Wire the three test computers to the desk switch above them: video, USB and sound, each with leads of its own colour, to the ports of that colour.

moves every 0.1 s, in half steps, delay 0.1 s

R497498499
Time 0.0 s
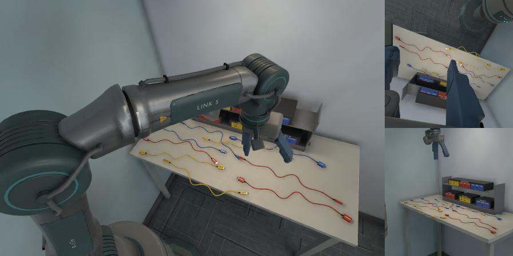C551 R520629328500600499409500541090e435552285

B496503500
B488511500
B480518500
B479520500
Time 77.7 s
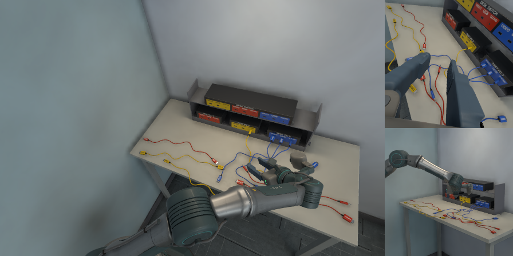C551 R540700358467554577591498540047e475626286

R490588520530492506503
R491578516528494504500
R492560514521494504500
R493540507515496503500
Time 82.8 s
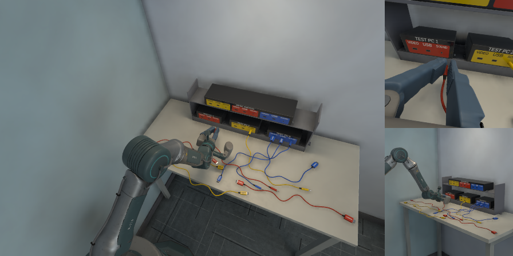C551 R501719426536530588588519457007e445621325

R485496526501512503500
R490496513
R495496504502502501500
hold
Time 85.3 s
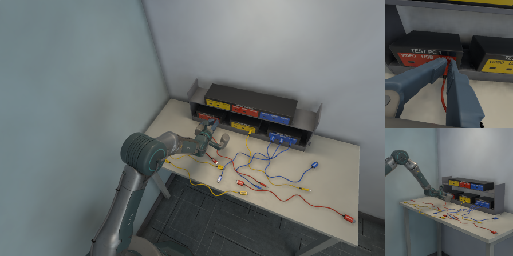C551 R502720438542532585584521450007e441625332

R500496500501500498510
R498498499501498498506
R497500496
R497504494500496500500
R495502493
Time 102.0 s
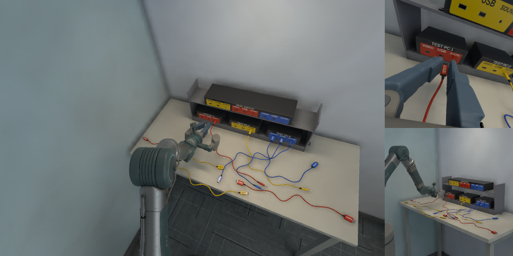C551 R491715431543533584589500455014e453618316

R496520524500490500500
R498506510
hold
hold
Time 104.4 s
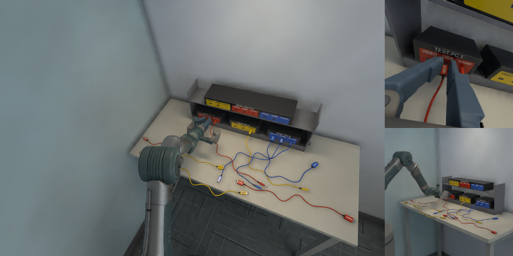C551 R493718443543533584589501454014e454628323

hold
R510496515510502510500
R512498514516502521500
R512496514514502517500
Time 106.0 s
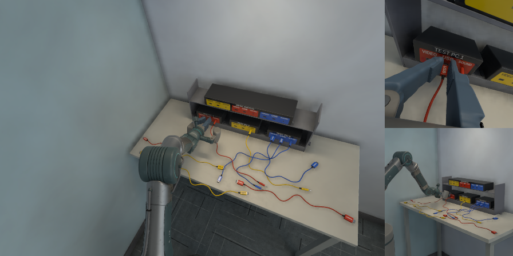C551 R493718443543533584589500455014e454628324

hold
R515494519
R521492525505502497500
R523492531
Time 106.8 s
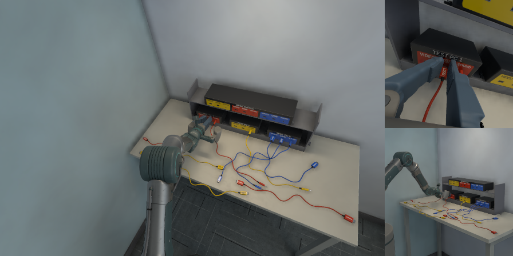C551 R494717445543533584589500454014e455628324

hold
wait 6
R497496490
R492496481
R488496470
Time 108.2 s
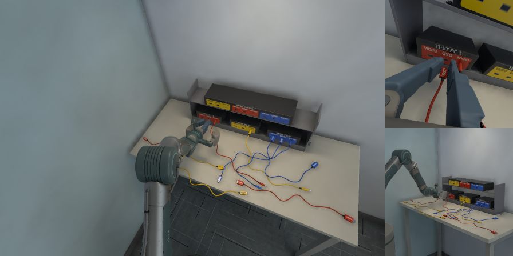C551 R491717438543533584589500454014e453624321

R499498494
hold
hold
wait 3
R500496500504500498500
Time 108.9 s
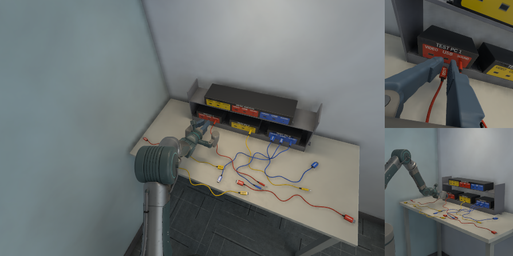C551 R490718438543533584589500454014e453624321

R501496502509498495500
R503496505515498490500
R506496508522498486500
R505494511526498485500
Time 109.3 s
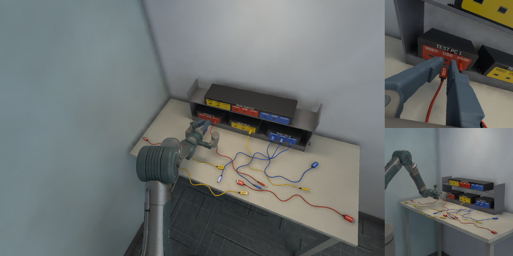C551 R491717439544525586589499455014e453626322

R504494509526498485500
R506494508521498488500
R505494509516500492500
R507494508511500495500
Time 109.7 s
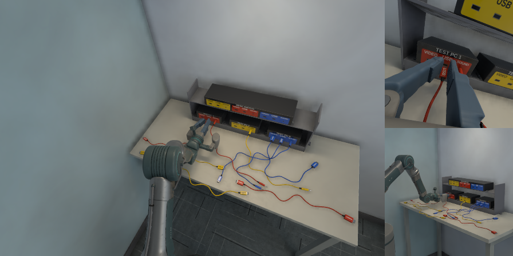C551 R492717441544506590590498456014e454634328

R505496511505500497500
R508496511
R506496510
hold
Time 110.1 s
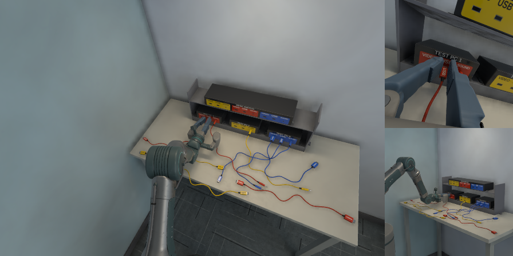C551 R493717443544502590590498456014e455637330

R504498502
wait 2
R508496510502500500500
R514496516
R520496524502500498500
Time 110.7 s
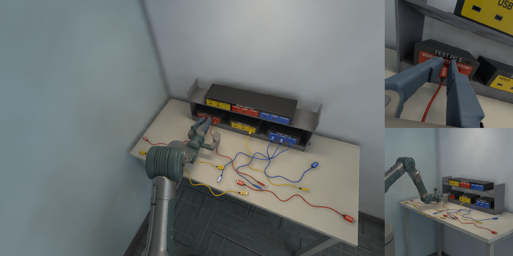C551 R493717443544502590590498456013e455638330

R522494530504500498500
R520494527
R514492516
R505492505
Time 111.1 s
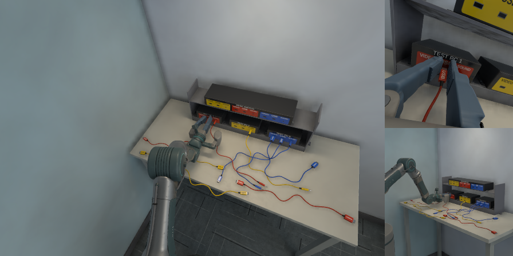C551 R494717445544501590590498457014e456640331

R497494495499500502500
R495494490497500501500
R494494487
hold
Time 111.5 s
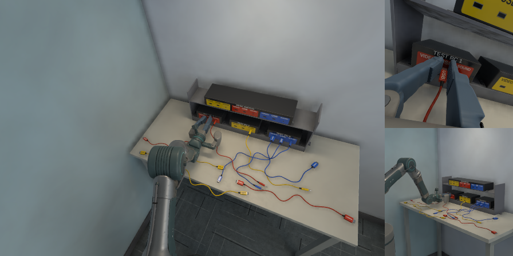C551 R494717445544502590590498456014e456639330

R499496494
hold
hold
hold
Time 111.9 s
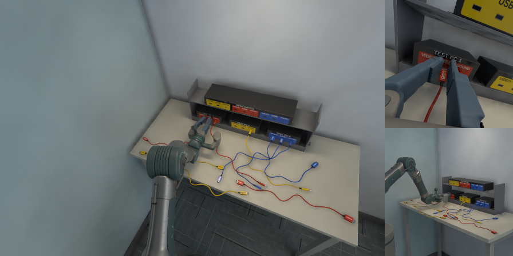C551 R493717444544502590590498456014e455638330

hold
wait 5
R497498492
R493498483
R488496473
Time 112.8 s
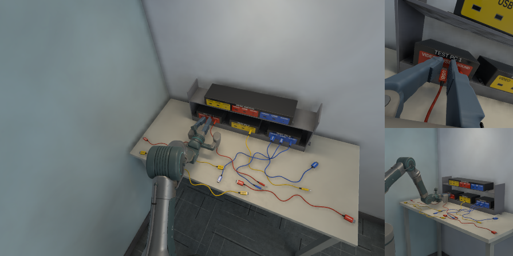C551 R493717443544502590590498456014e455638330

R486496471
R488496475
R493496483
R497498490
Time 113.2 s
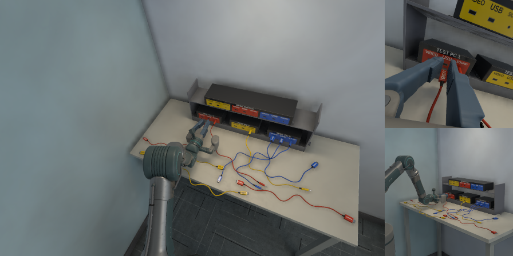C551 R490717438544502590590498456014e454635329

hold
hold
R500496498
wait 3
R502496500504500498500
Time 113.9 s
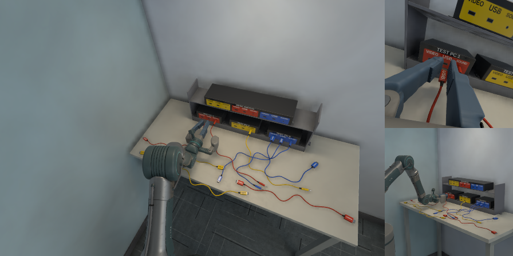C551 R490717438544502590590498456014e454635328

R504496504510500497500
R506496510518498494500
R507494512522496491500
R507494512521498491500
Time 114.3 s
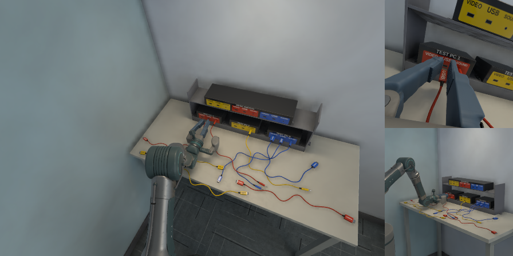C551 R491717439543493590590499457014e454638330

R507494512518500494500
R506494512512500496500
R508496512508500498500
R502498499500500500500
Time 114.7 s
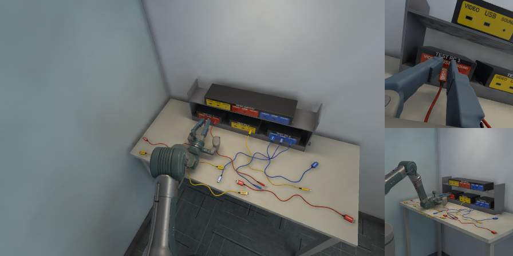C551 R491716441542484589590500457014e456645334

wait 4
R497492488497504504500
R492490479492508506500
R485488472487514510500
R482498469480520515500
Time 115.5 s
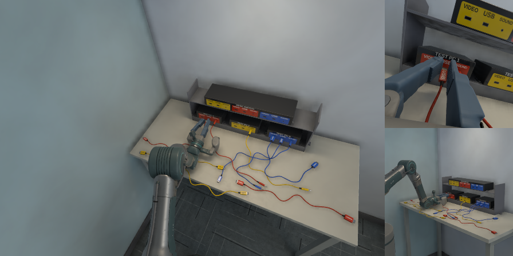C551 R491715440545487589589500455014e454642332

R482512475476524517500
R482522482476526519500
R482530487477528522500
R482530487476526520500
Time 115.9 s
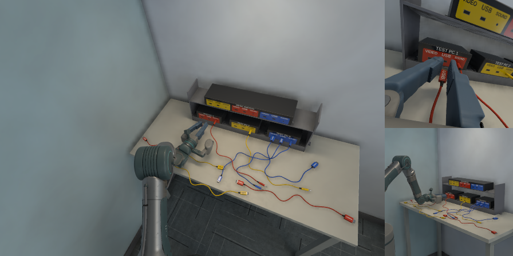C551 R487718435558505581581502441014e446635329

R483530487475524519500
R485530487477522518500
R488532489482516514500
R494534492489512509500
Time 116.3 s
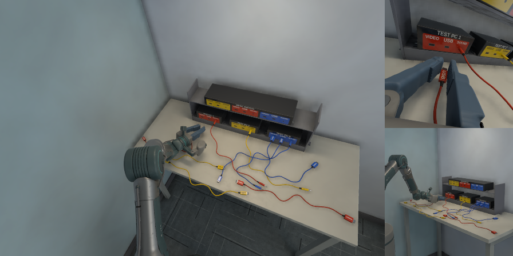C551 R483725433570527567569501428014e439633328

R498530493495506506500
R500522497
R501510498
hold
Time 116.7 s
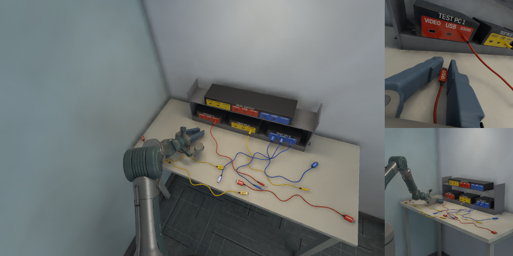C551 R482731432572533561565500424014e438636330

hold
hold
hold
hold
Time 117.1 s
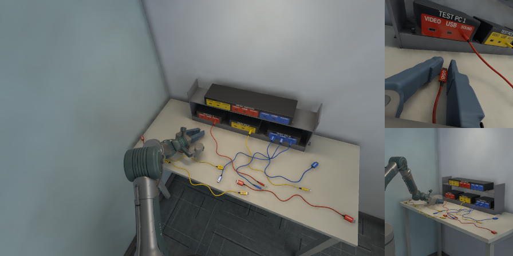C551 R483732432572533561565500424014e438637330

hold
hold
R500498497500500500510
R500498497500500500506
hold
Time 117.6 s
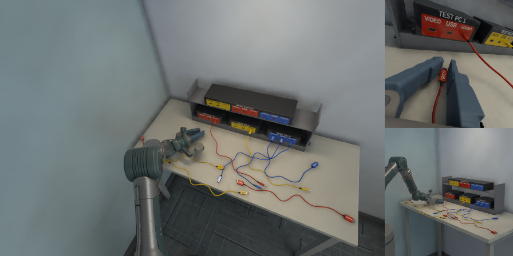C551 R483732432572533561565500424014e438637330

hold
hold
hold
R500494494
R496486489
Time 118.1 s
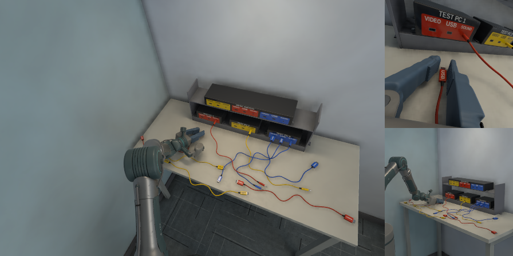C551 R483732432572533561565500424020e438637330

R488468480500500500505
R478450471
R469448463500500500525
R470468455500498500500
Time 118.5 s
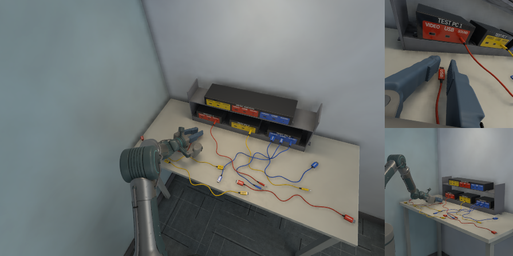C551 R480727428572533561565500424020e436632327

R476488458500496500516
R484498470500496500500
R492500482
R497498492
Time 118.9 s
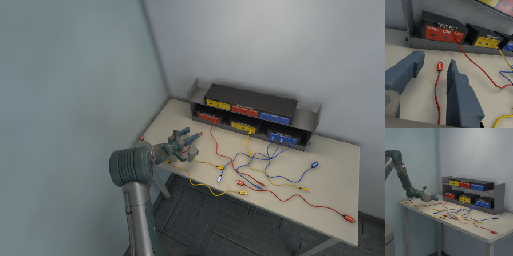C551 R474723421570533563567500426052e434625322

hold
hold
hold
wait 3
R506502505500496500493
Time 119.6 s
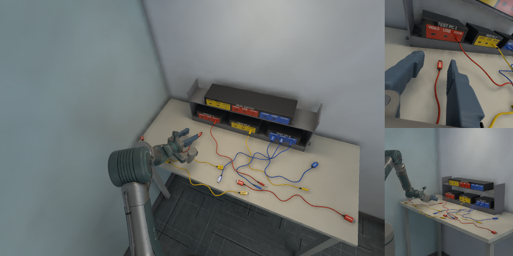C551 R474723420570533563567500426052e433625322

R513506515500492500479
R524512527500488500500
R527516535501484499491
R524520535501484499500
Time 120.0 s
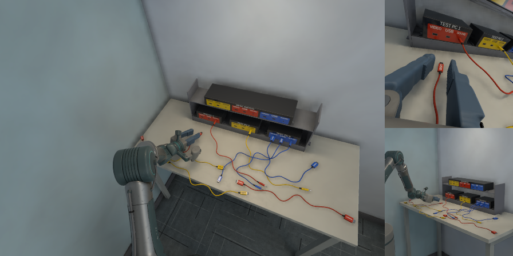C551 R477725424566533567572500430027e436626323

R517518528501488501500
R507516515501494502500
R504516505
R500514503
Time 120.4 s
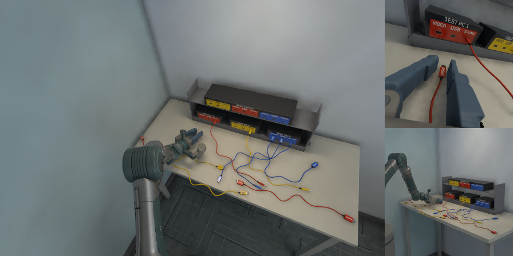C551 R480730430561533572576500435024e440630326

R500510500
hold
R500500497
hold
R500500497500500500476
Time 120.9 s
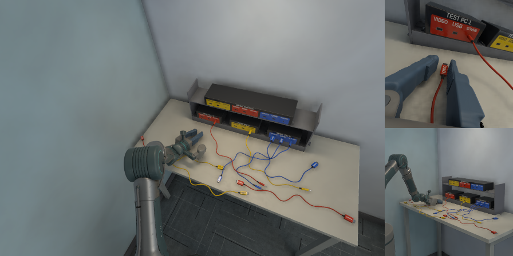C551 R480732430561532572576500435024e440633328

hold
hold
hold
hold
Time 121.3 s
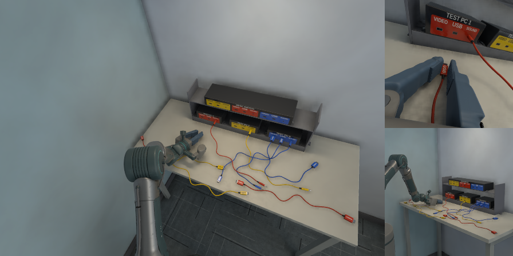C551 R480732430561532572576500435014e440633328

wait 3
R499486496
R502470496501498502500
R511446501503492500500
R525436510503486500500
R539446522500482500500
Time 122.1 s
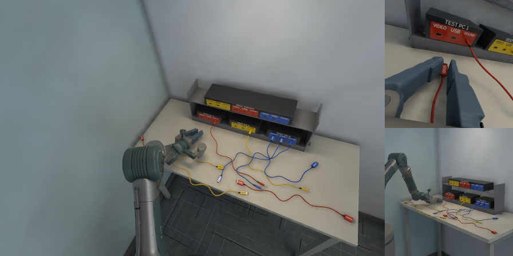C551 R480727430559532574578500437014e441629325

R547466526497480500500
R538484521497484500500
R525488512499490498500
hold
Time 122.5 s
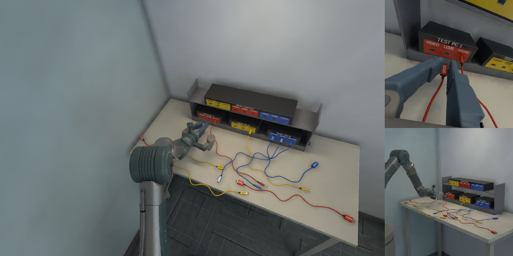C551 R489719435550533580585500447014e449625322

R504496500
hold
hold
R501496497
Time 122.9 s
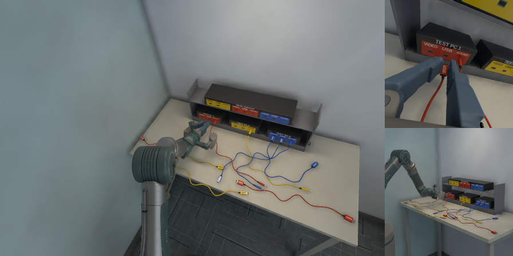C551 R490719436549532581586499449014e451625322

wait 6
R504496507500498500500
R507494517
R511494524500498500500
R509492525500498500500
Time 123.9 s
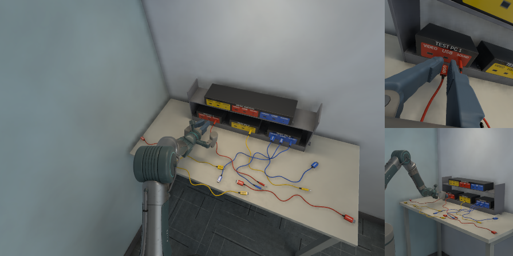C551 R491719439548533581586499450014e451625322

R510494519
R510496515
R508496511
R506496511
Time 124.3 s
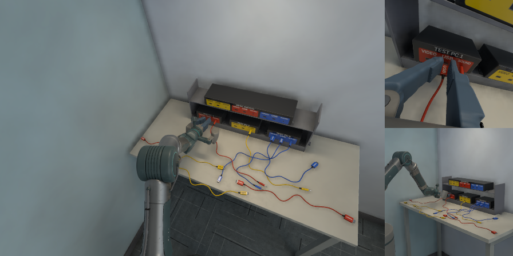C551 R493718443548533582587498450014e452628324

hold
hold
hold
R506496508
R512494514
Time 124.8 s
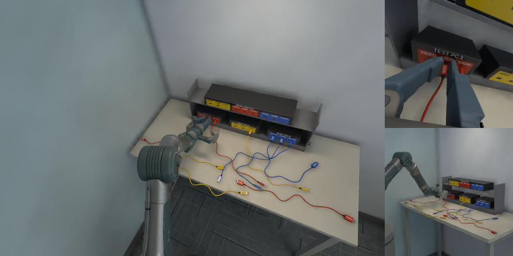C551 R493718444548533582587498450014e453628324

R514494518
R514494518504500498500
R515494519
R514494518
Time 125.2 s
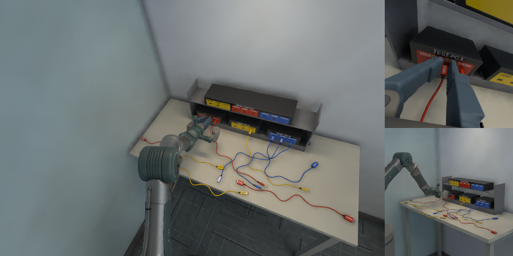C551 R494718445547533582587498451014e453629325

R507494510
R503494501
R499496498500500500500
R497496495
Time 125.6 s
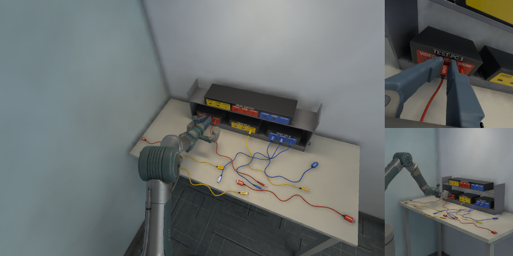C551 R494718445547532582587498451014e453629325

hold
hold
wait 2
R501496497501500502510
R501496497501500502506
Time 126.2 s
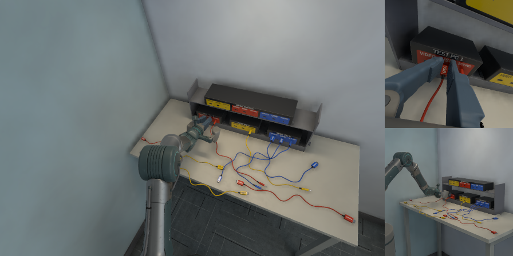C551 R494718445547532582587498451014e453629325

hold
R499494498
R498488492
R496474484
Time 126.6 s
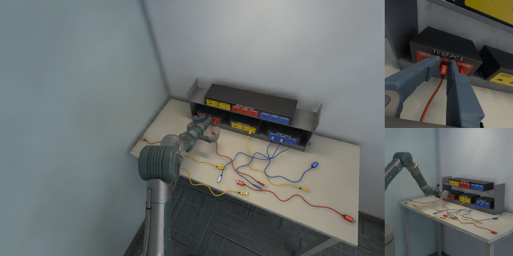C551 R494718444547533582587499451020e453629324

R490454473
R485436467
R486434469
R489442476
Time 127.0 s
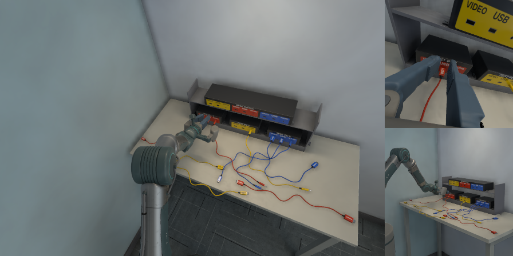C551 R491708439547532582587499451020e452622319

R496458484
R497470490
hold
hold
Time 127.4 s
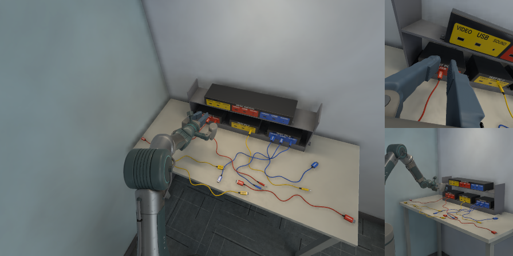C551 R490701437547533582587499451020e450615313

hold
R501496497
B500499500
B500492500
B499480500
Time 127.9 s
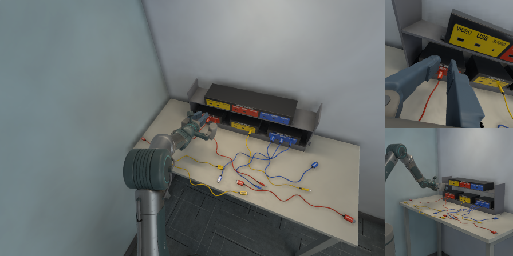C551 R490700437547533582587499451020e450615313

B498465500
B497453500
R503496496500500500500 B496443500
B496438500
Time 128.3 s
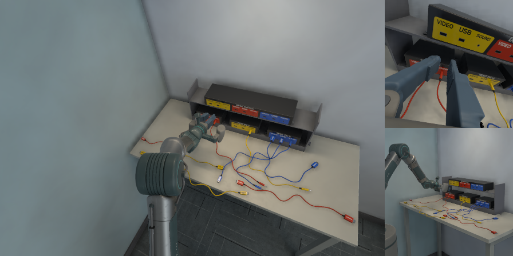C551 R501700431547533582587499451020e462615307

B496438500
B497441500
B497448500
B498459500
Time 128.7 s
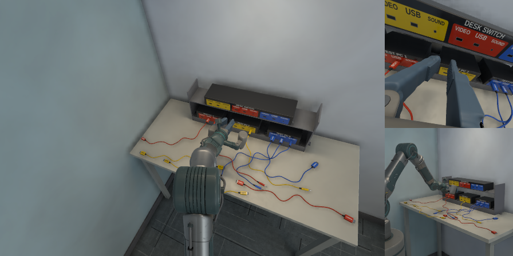C551 R524700419547533582587499451020e484615295

B499473500
B499487500
hold
hold
